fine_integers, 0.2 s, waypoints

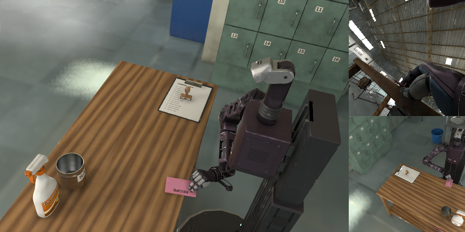R 228 51 763, 58 69 -42, 28 32 91, 1, tips 13 31 104, 20 44 105, 5 46 105, -8 34 55, -18 33 49. Camera 200 875 1901, 13 -73 -68, -96 -27 11
22768,5073,76334,8226,22334,14230,133,1314,3098,10360,1998,4431,10546,541,4551,10500,-816,3383,5459,-1782,3254,4943

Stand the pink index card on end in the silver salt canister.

22759,5073,76465,8233,22355,14205,0,1396,4299,9979,1845,3649,10222,508,3765,10153,-818,3382,5328,-1718,3253,4832
